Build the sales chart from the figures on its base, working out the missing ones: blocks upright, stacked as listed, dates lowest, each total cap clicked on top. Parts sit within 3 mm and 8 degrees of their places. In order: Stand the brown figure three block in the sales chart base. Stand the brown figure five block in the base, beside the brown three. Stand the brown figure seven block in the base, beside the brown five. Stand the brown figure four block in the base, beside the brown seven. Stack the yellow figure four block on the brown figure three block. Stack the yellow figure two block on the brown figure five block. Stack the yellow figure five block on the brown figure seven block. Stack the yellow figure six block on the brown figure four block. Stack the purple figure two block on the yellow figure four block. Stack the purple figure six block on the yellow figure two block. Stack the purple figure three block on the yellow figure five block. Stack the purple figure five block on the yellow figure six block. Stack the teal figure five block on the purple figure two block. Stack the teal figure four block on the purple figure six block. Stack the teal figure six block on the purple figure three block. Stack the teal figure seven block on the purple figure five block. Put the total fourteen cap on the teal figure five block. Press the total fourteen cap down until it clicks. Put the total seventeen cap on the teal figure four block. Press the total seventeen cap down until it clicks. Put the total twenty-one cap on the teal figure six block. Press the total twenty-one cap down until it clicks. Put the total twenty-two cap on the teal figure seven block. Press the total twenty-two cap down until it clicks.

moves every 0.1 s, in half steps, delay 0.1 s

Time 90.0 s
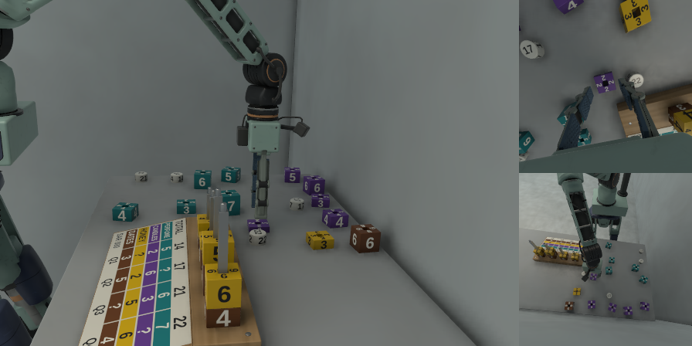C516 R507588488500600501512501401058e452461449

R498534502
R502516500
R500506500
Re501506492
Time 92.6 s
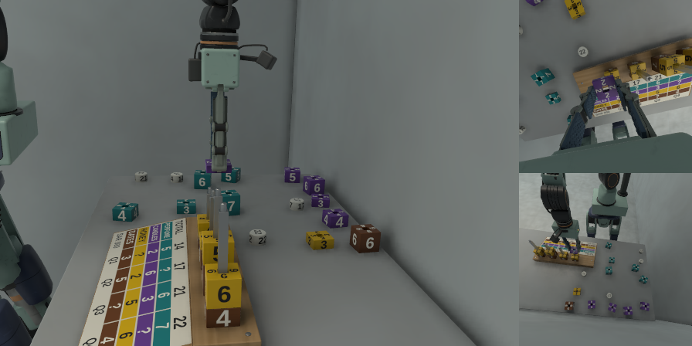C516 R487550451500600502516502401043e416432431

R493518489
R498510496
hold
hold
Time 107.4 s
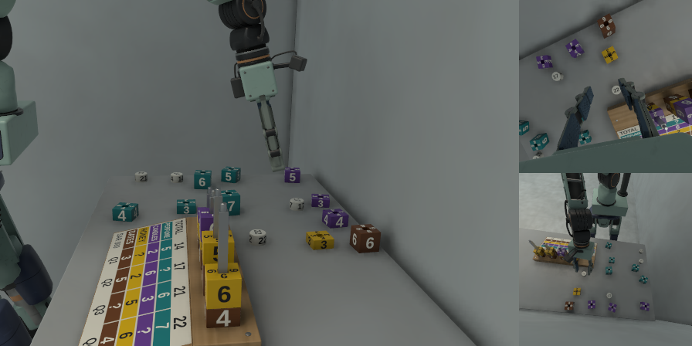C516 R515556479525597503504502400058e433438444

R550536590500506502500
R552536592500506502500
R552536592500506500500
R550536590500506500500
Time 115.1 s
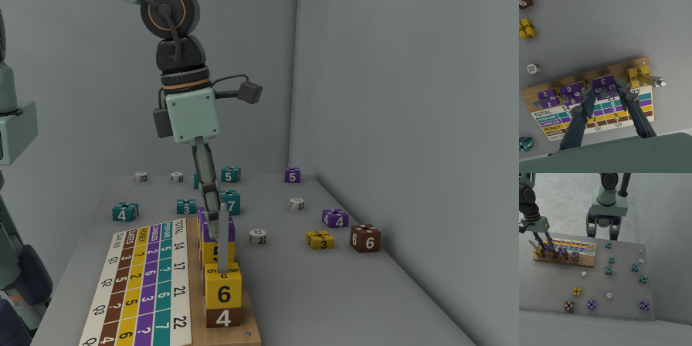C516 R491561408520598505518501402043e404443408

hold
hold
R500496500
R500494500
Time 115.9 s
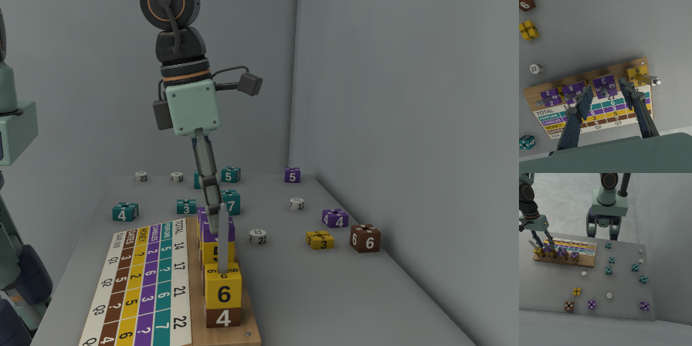C516 R491556408520598504518501402058e402440410

R500412504
R501418512e476472520
R507436532500502500500
R513458555
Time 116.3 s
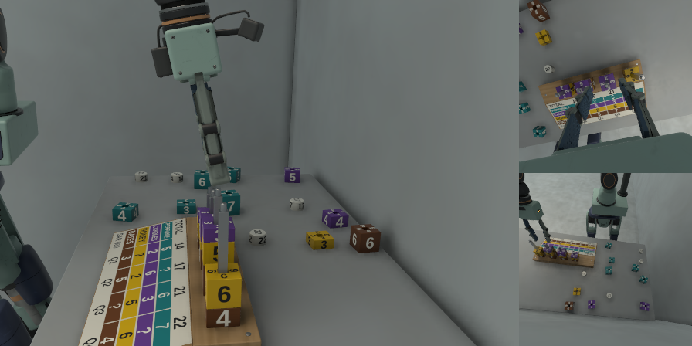C516 R491538410521598504518501402058e397433416

R519482581502502498500
R523502598502502496500
R524516606502504496500
R524524608e539492535
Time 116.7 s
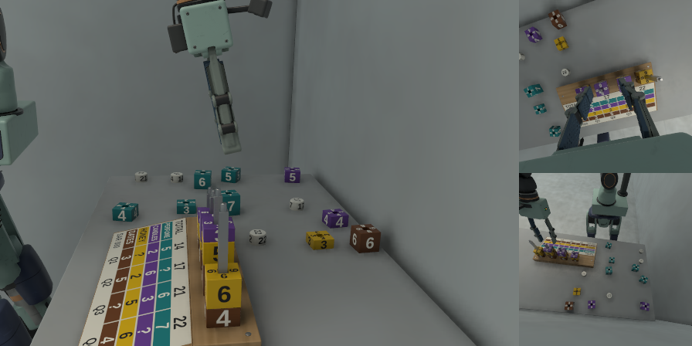C516 R495535425522597504516501401058e399429422

R526528608500504498500e543498532
R526530608500504496500
R524530606502502496500
R523528604502502496500
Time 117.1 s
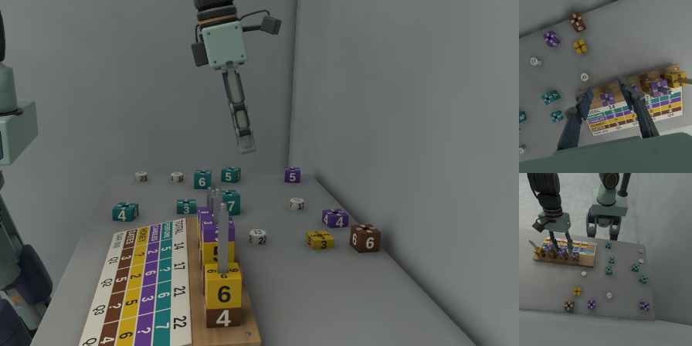C516 R500541449524597503513500401058e409428430

R524530606502504496500
R524530608
R524528608500502496500e553514549
R526528606502504496500
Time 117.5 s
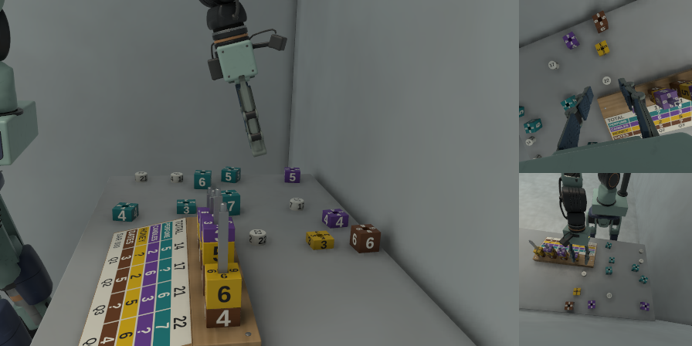C516 R505547472526597503511500401058e420429441

R524528606502504496500
R524530606
R524530608500502496500
R523530604502504496500
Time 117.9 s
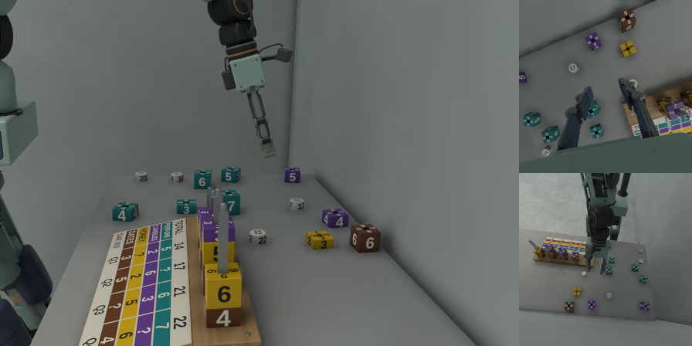C516 R511555498528596503508500400058e434435458

R524528606502504496500e542532564
R524528606502502496500e542538566
R526528608500502496500e539542571
R524528608500502496500e535546573
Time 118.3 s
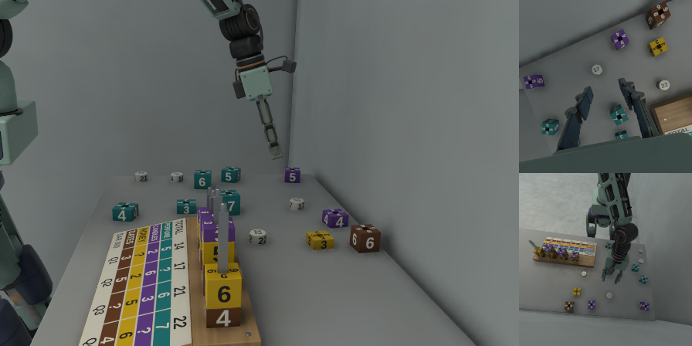C516 R516561521530595502506500400058e444444473

R524530606502504496500e529548574
R524530606501504494500e525552576
R524528606
R524528606502502496500
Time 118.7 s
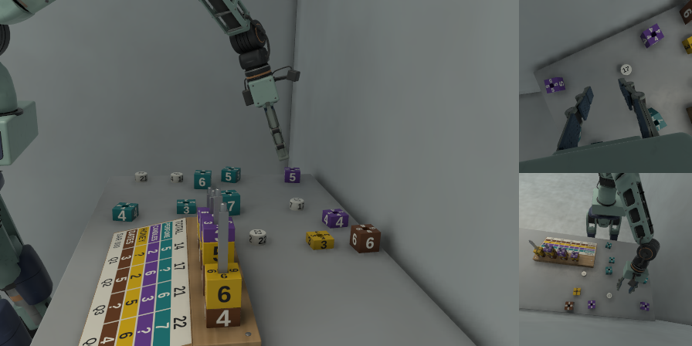C516 R520568544533595501503500400058e450456489

R526528606502504496500
R523528602502502496500
R521526595501502494500
R520524585
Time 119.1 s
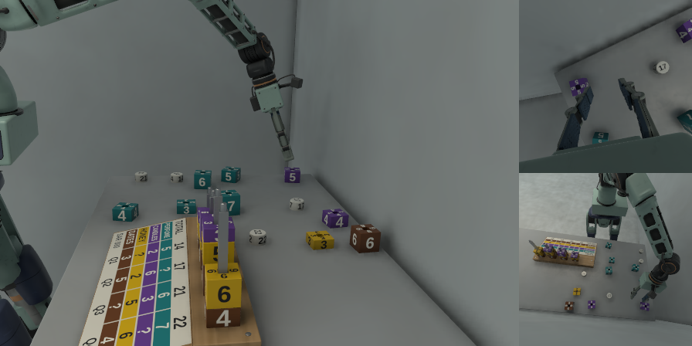C516 R525573564534594501501500400058e452468503

R516518569502502496500
R512512547
R507506530
R504504518
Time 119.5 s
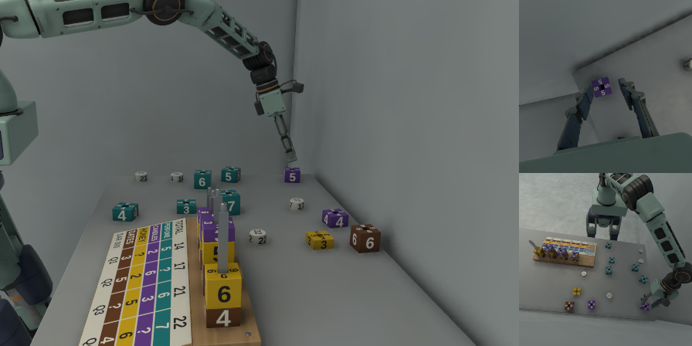C516 R528577580536593500499500400058e450483517

R503502508
hold
hold
R500504500
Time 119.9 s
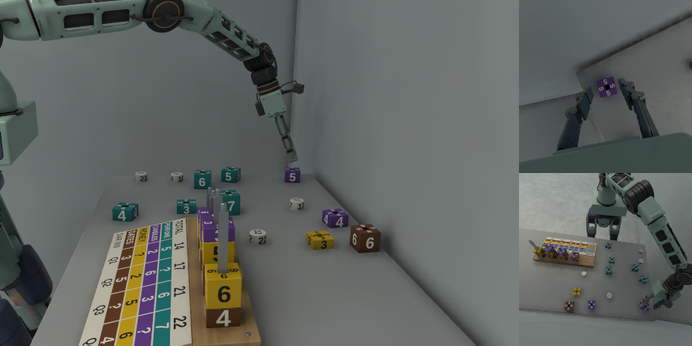C516 R529578582536593501500501400058e449484517

R500512500
R498530500
R498548500
R500554500
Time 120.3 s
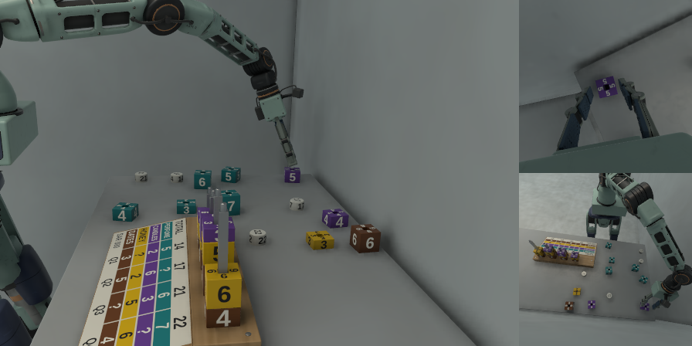C516 R528584582536593501500501400058e450488518

R500548500500500498474
R500532500
R500516500
hold
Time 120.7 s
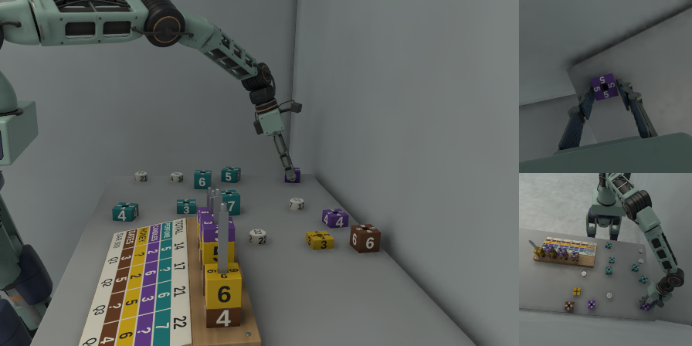C516 R528591582537593500499501400045e450492519

hold
hold
hold
R500498500e505502491
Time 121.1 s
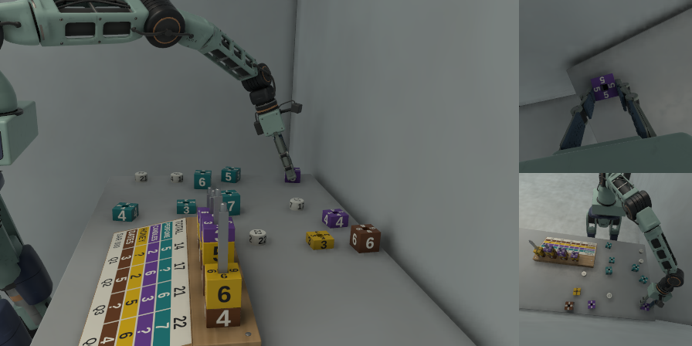C516 R528591582537593501500501400043e450492519

R500492498e505496493
R499476490e505474488
R496458482
R493440463500498500500
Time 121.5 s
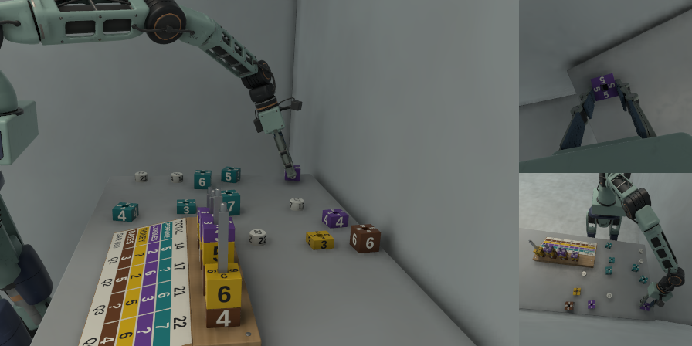C516 R528586580537593501500501400043e451487516

R489434441
R485436421500498502500
R484444407
R481454399498498502500
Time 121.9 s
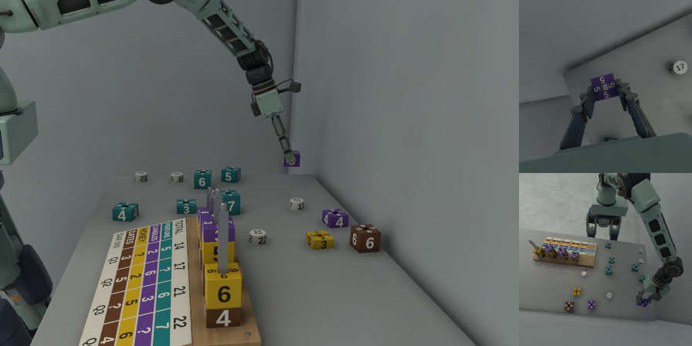C516 R525573564538593502502501400043e451465502

R481460397498498502500e489426423
R480466395498498502500e485434421
R482470395e479440426
R480474393500498502500e473444428
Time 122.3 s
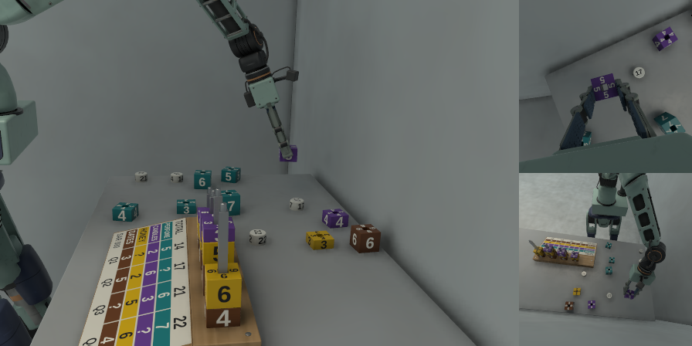C516 R522566544537593502503501400043e448453490

R480474391500496502500e469448428
R480476391e468454431
R480476393498498500500e466458433
R480478393498498500500
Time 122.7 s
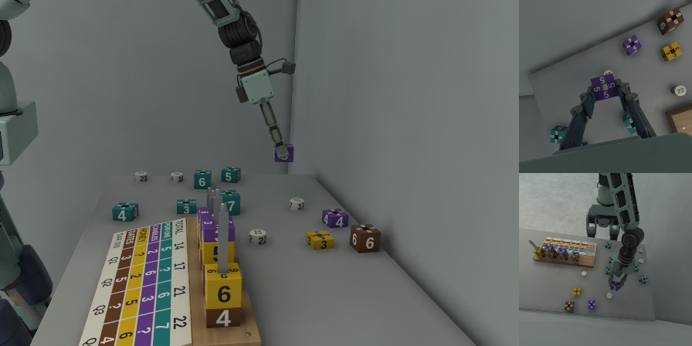C516 R518560521537593503505502400043e441441474

R480476391
R480476391500498502500
R480478391500496502500
R480478393
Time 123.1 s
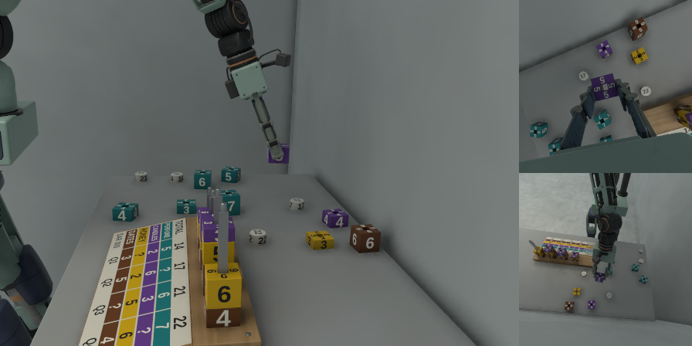C516 R513555495537593504508501400043e430432457

R478476392498498500500e454482434
R478476394498498500500
R480478391
R482478393500498500500
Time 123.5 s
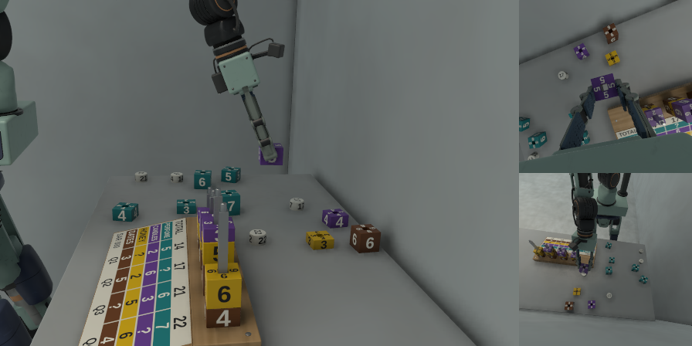C516 R508549471537593504509501400043e419428443

R480478393500496502500
R478476392e448504430
R480476391500498500500e446508435
R480478391500498500500e446510439
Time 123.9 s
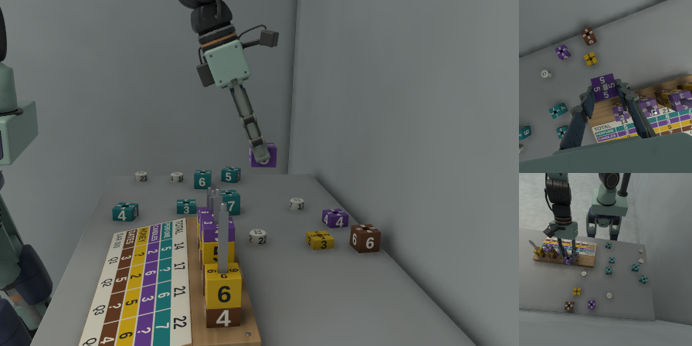C516 R505545451537593505511501401043e411428432

R480478391500498500500e449514442
R480478391500498500500e449516446
R480478391498496500500e451520450
R480480391e455524452
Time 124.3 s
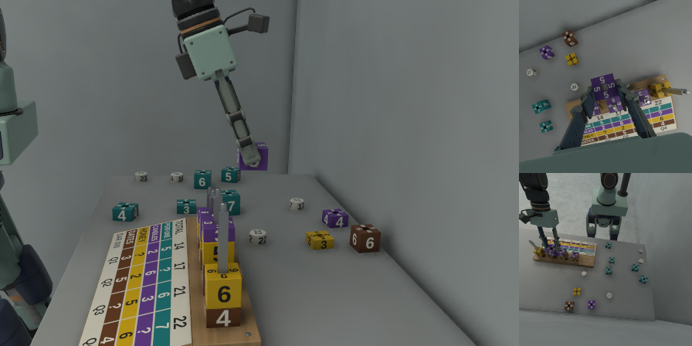C516 R501540428537593506513502401043e399431420

R480482391500498500500
R480486393500498500500
R481490399500498500500
R484496411
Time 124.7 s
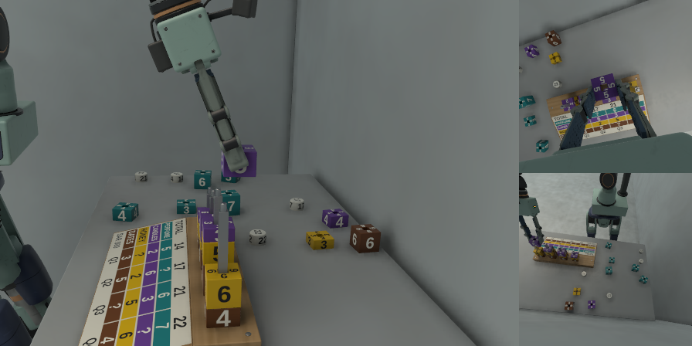C516 R496536402537593508516502401043e389439407

R485502425498498500500
R489510447
R495514464
R498512482
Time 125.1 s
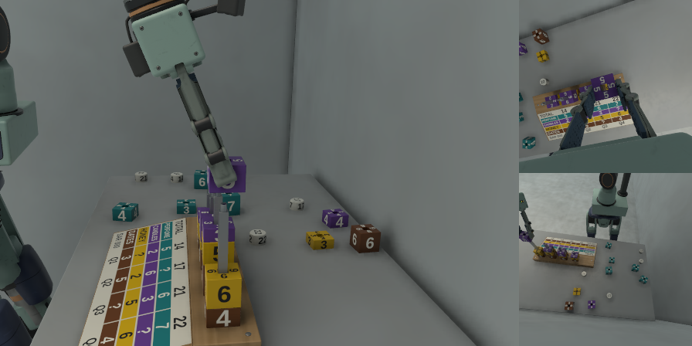C516 R494537389537593508517501401043e387443402

R499508494
hold
hold
hold
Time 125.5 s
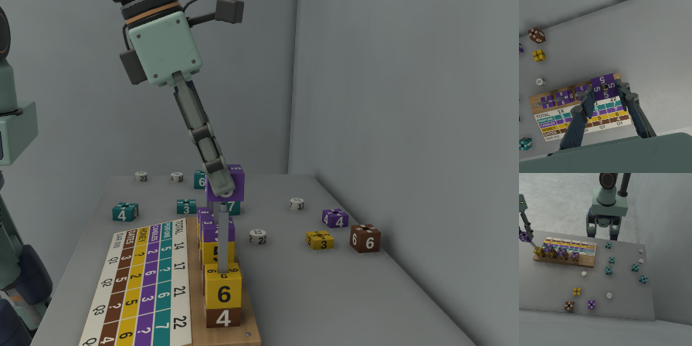C516 R494539388537593507517501401043e387444402

R500504500
R500508500
R500520500
R500534500e503518486
R500550500
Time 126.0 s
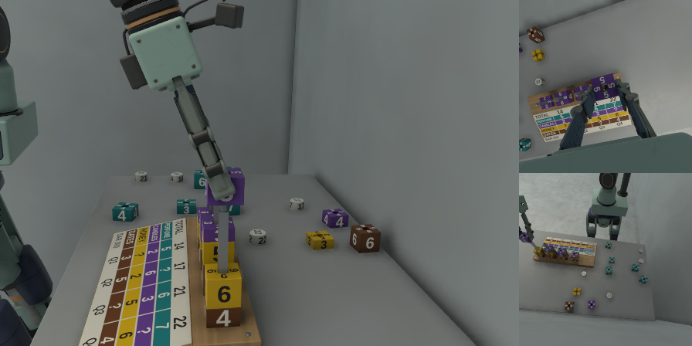C516 R494541388537593507517501401043e387444402

R500562500
R500572500
R500572500
R500560500
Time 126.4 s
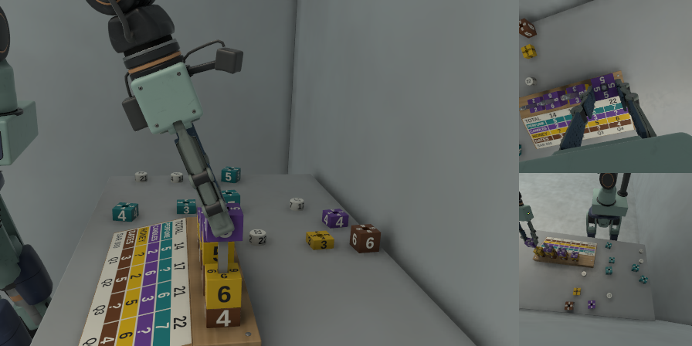C516 R494554388537593507517501401043e390450398

R500544500
R500526500
R500512500
R500504500
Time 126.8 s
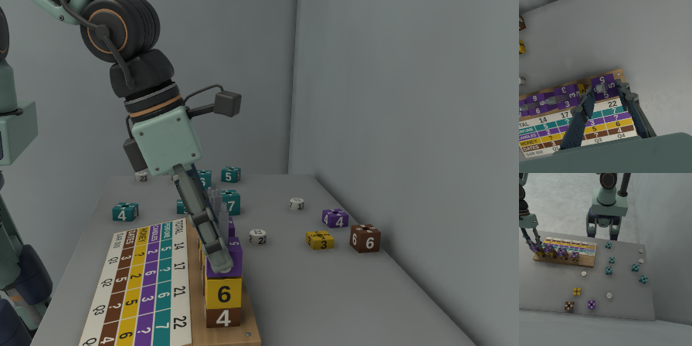C516 R494564388537593507517501401043e393454396

hold
hold
R500502500500500500515
hold
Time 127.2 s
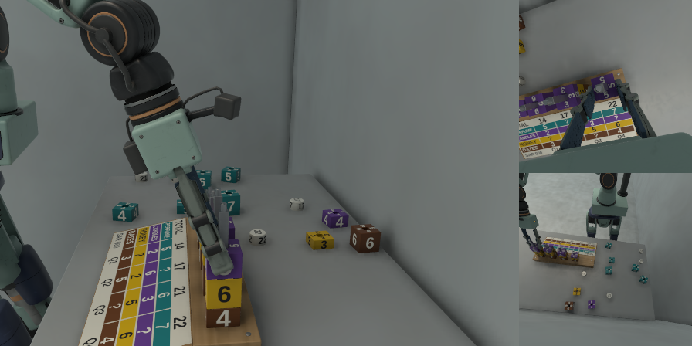C516 R494564388537592507517501401043e393454396

hold
hold
hold
hold
R500498500
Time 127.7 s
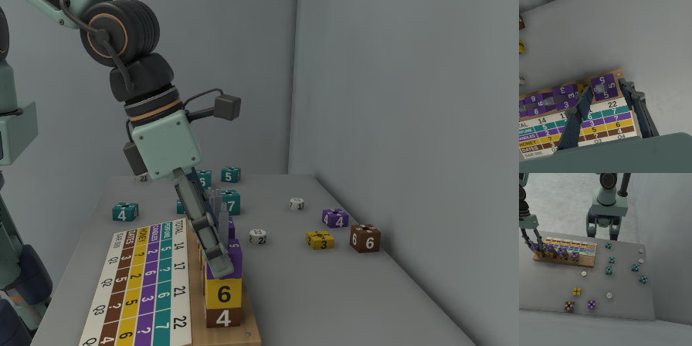C516 R494564388537593507517501401058e393454396

R500494500
R500480500
R500462500
R500440502e483478510
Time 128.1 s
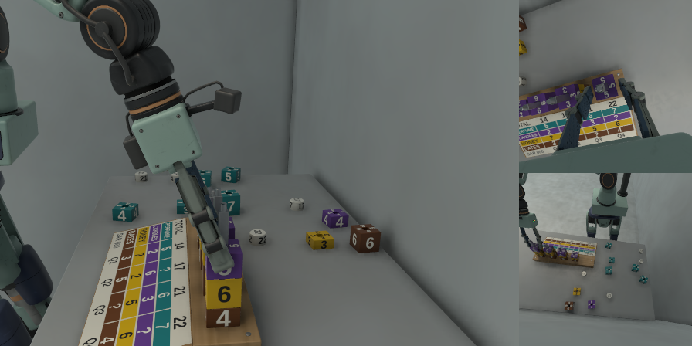C516 R494560388537592507517501401058e392452397

R498418500e477470516
R499402506500502502500e478462524
R500398518e481456532
R501408538502502502500
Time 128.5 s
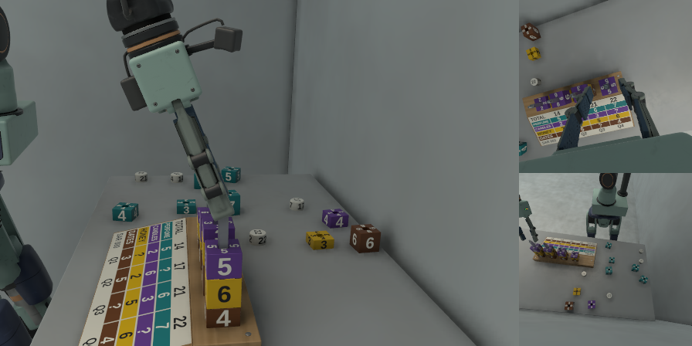C516 R494540390537593507516501401058e387444402

R500424562502504504500
R498450587501506506500
R497474603501506506500
R498492609501506506500e515458553
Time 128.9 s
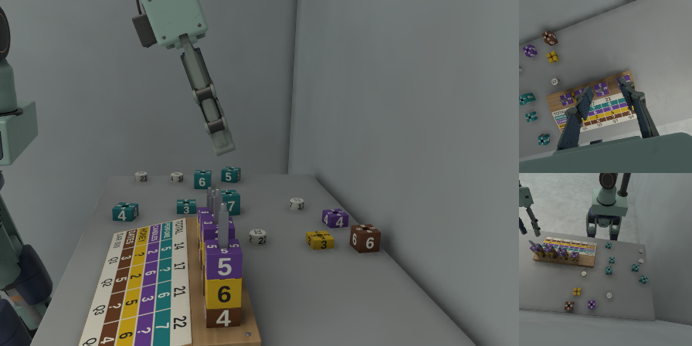C516 R493528407534594506512502401058e387432414

R496506611501506508500e521466550
R498516611501508508500e527472550
R498524609503508506500e531476549
R498530609503506506500e536480547
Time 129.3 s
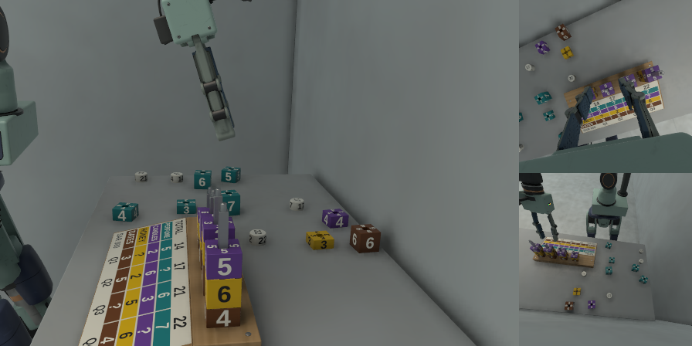C516 R492531431529596504506502400058e393425425

R498532609501506506500e540486545
R496534609501508506500
R496532607501508506500
R498532607503506506500
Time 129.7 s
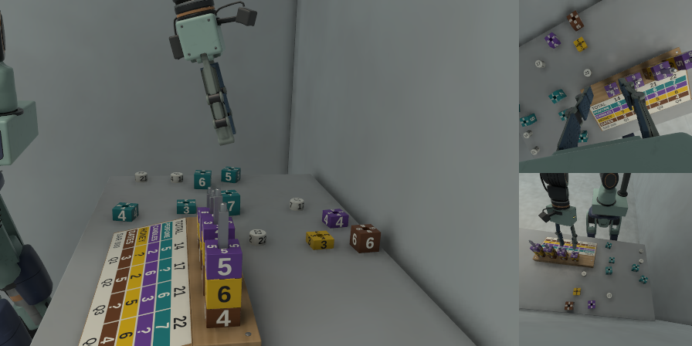C516 R491539455525597502500502400058e402422436

R498534609503506508500
R498536607501506508500e555510535
R498536607501506506500e558514537
R498534607501508506500e556516541
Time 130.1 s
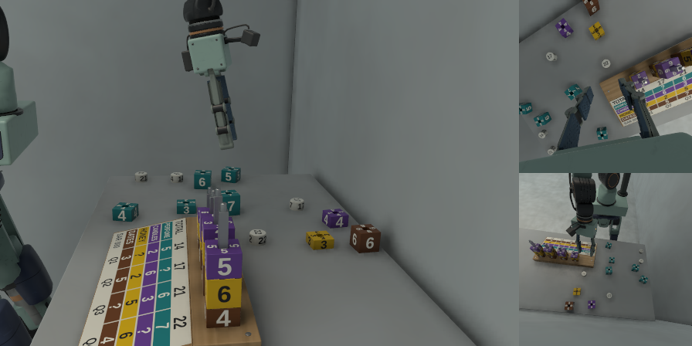C516 R490545475520598502496503400058e411424443

R498534609503508506500e558520545
R498534609503508506500e558522547
R496534607501506506500e557526551
R496534609501506506500e557532555
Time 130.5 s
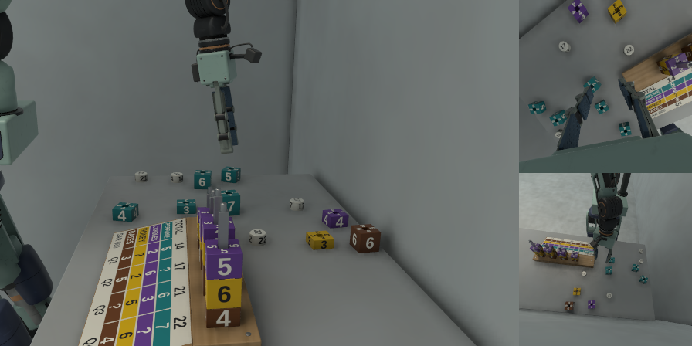C516 R489554501515599501489502401058e427430456

R498534607503508506500e553534557
R498534607503508506500e552538562
R498534609501506506500e548542564
R496534609500506504500e544546566
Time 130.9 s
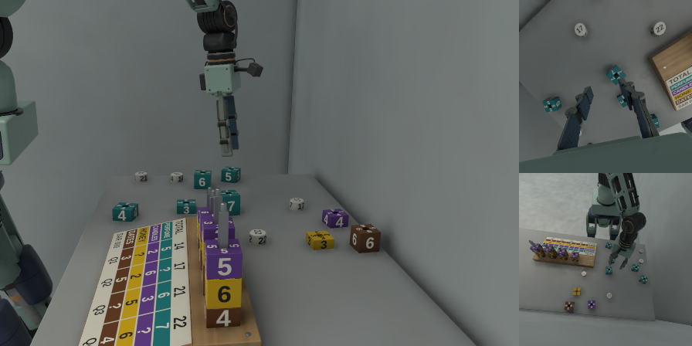C516 R488562525509600500484502401058e439438469

R496534607502508504500
R498534607503508506500
R498534607503506506500
R497534605501506506500
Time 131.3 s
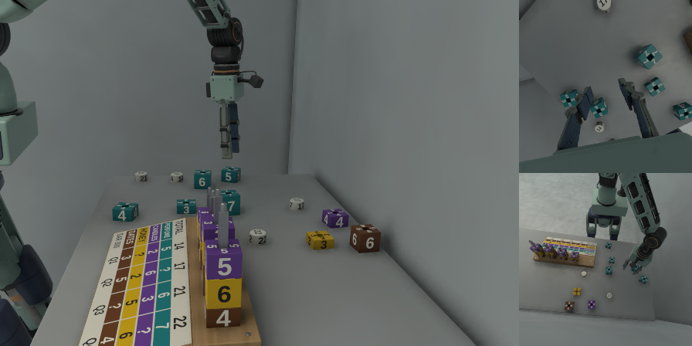C516 R488569548505600500478501402058e447450485

R495534605500506504500e523562572
R497532599502506504500
R498526585502506504500
R498520566502504504500
